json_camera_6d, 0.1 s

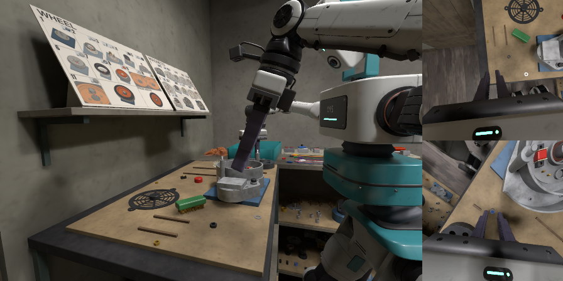R 211 113 1000, 3 99 11, -98 5 -17, 28. L 58 44 393, -32 92 23, 31 -12 94, 17. Base. Camera 1153, -3 -99 -11
{"right": {"position": [0.211, 0.113, 1.000], "rotation": [0.172, 0.108, -0.979, -0.985, 0.050, -0.167], "gripper": 0.028}, "left": {"position": [0.058, 0.044, 0.393], "rotation": [-0.894, -0.374, 0.245, 0.310, -0.123, 0.943], "gripper": 0.017}, "base": [0.000, 0.000, 0.000]}

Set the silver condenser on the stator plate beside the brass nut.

{"right": {"position": [0.211, 0.121, 1.000], "rotation": [0.173, 0.109, -0.979, -0.984, 0.048, -0.169], "gripper": 0.028}, "left": {"position": [0.058, 0.044, 0.393], "rotation": [-0.894, -0.374, 0.246, 0.310, -0.122, 0.943], "gripper": 0.017}, "base": [0.000, 0.000, 0.000]}
